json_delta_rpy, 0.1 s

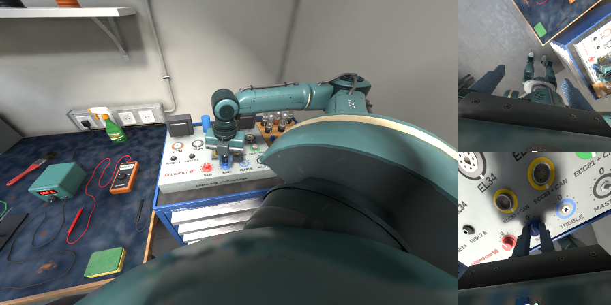R 315 -316 77, 1 -1 -100, -86 -51 -1, 19. L 357 144 490, 0 0 -100, 0 -100 0, 110. Base. Head -49 44. Camera 80 -60 461, 47 -54 -70, -76 -65 0

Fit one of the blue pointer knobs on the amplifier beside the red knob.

{"right": {"position": {"x": 0.0, "y": 0.0, "z": 0.8}, "grip": 0.00}}
